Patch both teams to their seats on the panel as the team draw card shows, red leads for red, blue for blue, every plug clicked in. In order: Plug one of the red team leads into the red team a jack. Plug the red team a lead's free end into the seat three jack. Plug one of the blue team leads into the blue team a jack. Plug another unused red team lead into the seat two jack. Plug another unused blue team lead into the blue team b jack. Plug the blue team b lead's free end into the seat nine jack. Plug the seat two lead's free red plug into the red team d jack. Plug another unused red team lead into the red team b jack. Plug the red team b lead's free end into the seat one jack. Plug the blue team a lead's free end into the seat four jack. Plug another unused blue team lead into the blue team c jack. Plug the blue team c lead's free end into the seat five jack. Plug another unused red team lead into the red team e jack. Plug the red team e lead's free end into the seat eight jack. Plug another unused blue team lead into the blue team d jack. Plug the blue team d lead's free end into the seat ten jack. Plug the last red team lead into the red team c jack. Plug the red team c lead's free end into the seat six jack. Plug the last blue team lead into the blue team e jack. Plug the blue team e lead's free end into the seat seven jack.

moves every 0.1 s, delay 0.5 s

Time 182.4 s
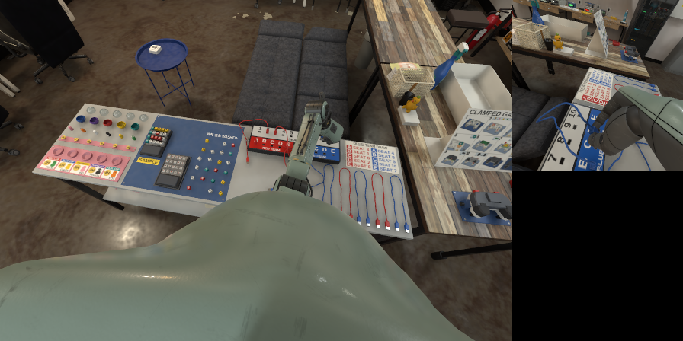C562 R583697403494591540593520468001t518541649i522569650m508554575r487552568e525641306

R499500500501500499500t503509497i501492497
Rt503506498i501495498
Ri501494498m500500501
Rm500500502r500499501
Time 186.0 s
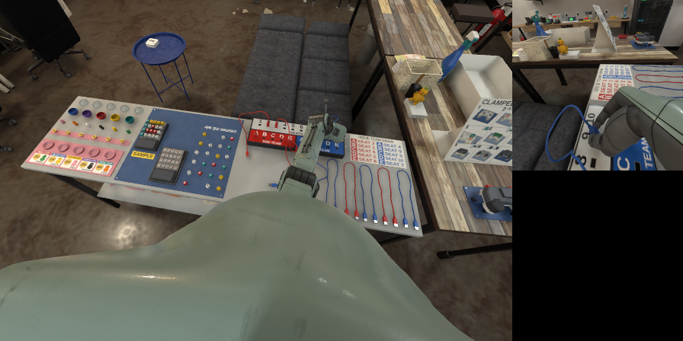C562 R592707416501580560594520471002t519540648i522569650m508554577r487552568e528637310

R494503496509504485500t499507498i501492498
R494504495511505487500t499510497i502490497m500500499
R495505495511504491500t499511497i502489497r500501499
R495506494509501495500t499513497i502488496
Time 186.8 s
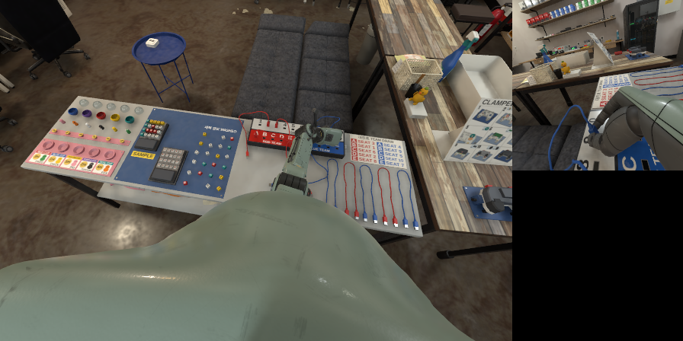C562 R592708416523567571594503467002t520540648i522569650m509554577r487551569e523641307

R502501501490491502500
R499501501490497502500
R497501501491503501500
R496502501494505501500
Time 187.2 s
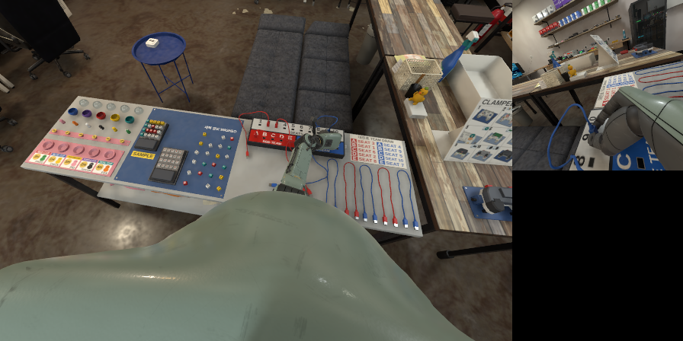C562 R591709414517561577597503477002t520541649i522568650m509554576r487552568e522646300

R495502500498504501500
R496502500499502500500
R496503500
hold
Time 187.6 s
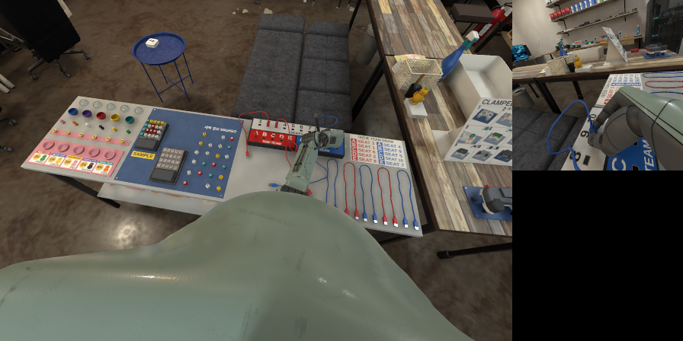C562 R591709414509572568599503484002t520540649i522568650m509554576r487552568e523646301

hold
hold
hold
hold
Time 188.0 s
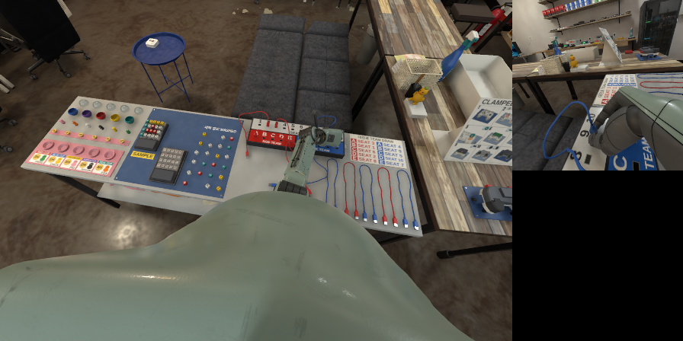C562 R590709414512573567598503480001t519541648i522569650m509554576r487552568e523645302

hold
R499504499t501518494i503482494m500500501
R501505499t503531487i506469486m500500502r500499501
R501506499499500500500t505542479i508459477m500500501
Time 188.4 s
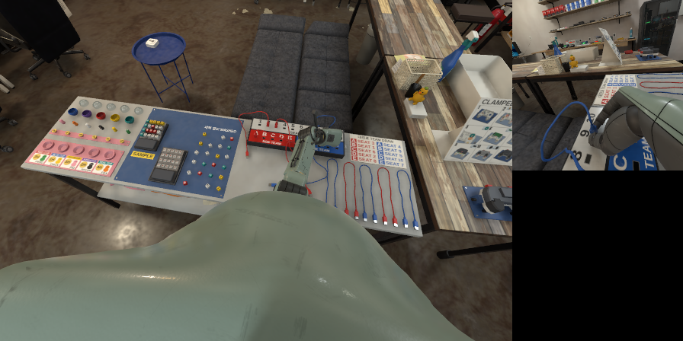C562 R590709414512573567598503480001t519541648i522569650m509554576r487552568e523645303

R500508498499500499500
R499510498499500498500t505543478i508459477m500500499r500501499
R499513498499500498500i508459477
R499515498498500498500
R499517498
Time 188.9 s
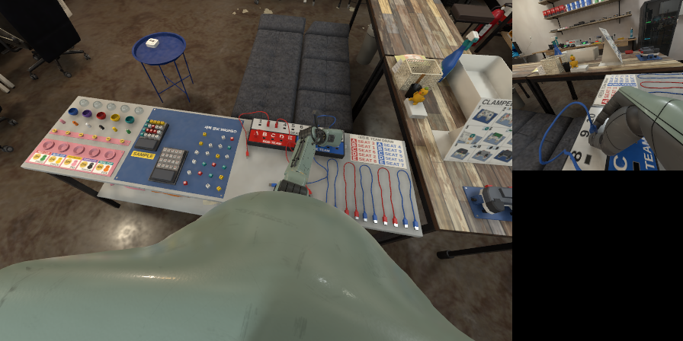C562 R591709414512573567598503480000t519541648i522568650m509554577r487551568e523645303

R499518498498500499500t505541479i508458476
R499520498497500498500
R499520498
hold
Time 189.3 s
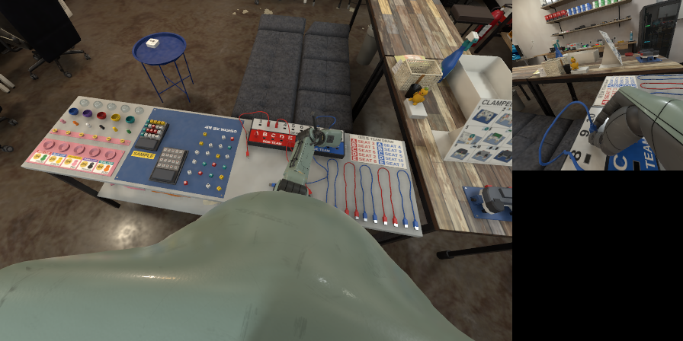C562 R591710415515573567598499480000t520542648i522568650m509554576r487552568e523644304

hold
hold
R498519499
Rt502538482i508459477
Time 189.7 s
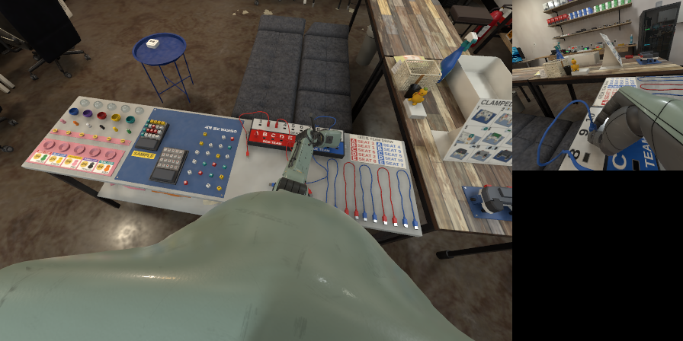C562 R591711415516572567598496480000t523543648i522569650m509554576r487552568e524644306

R499516499t501519493i503478492
R499512499t500499500i500499500
R499507500i500501500
R499503500t500499500
R499501501499500501500i500501500
R500500501499499502500t500499500i500501500
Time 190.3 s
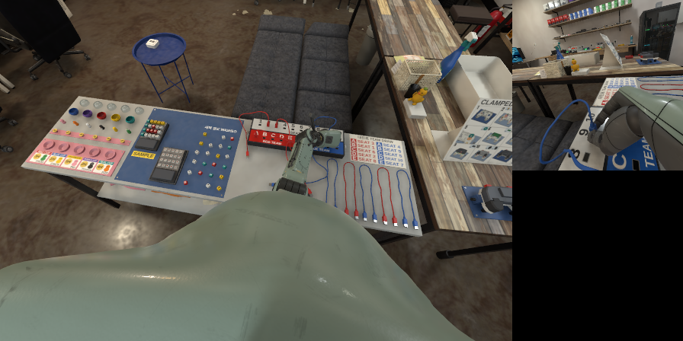C562 R591710415516572567598496480000t523543648i522569650m509554576r487552568e523644306

R502496500500499502500t499495500i499504499m500500501r500499501
R502489501500499502500t498495500i499504499m500500502r500498506
R502484501t497495500m499499509
R501482501500500501500t497499501i499501500m499499506r500499506
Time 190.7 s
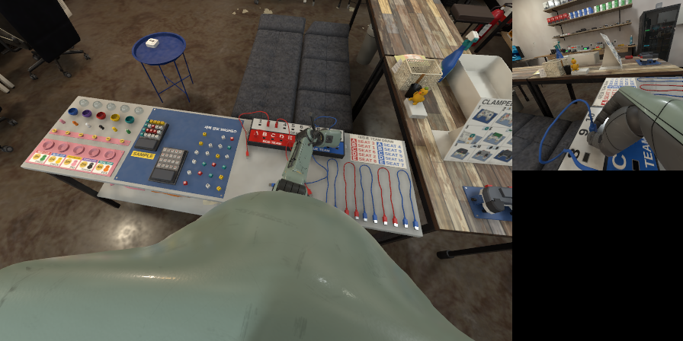C562 R591710414516573566598496480002t523541648i522571651m509554576r487552568e522644303

R500488500m500497506r500499506
R500495500m500499505r500499506
Rt500501500m500499504
hold
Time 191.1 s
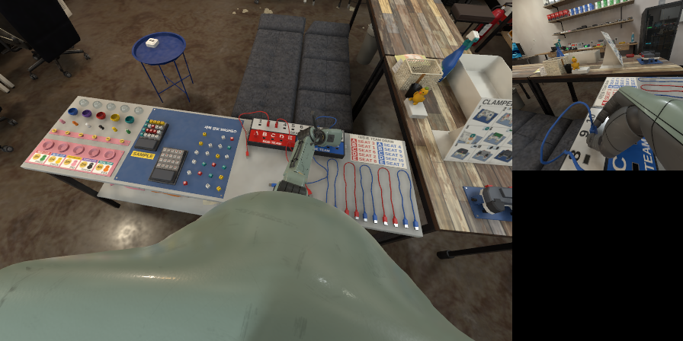C562 R591707414513574566598499481009t522537648i521575650m509554578r487550571e523645301

Rt500501500m500502503
Rt500504500i500497500
Rt500505500i501495500m500501502
Rt500505500
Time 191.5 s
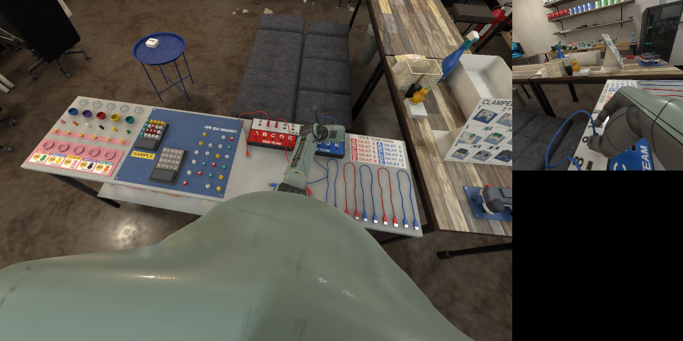C562 R591703414513574566598500481008t519536649i521576650m508551585r487549577e522646301

Rt500505500i501495500
Rt500505499i500495499
Rt502520493i503480493m500500497r500500498
Rt500501500i500499500m499500500r500499500
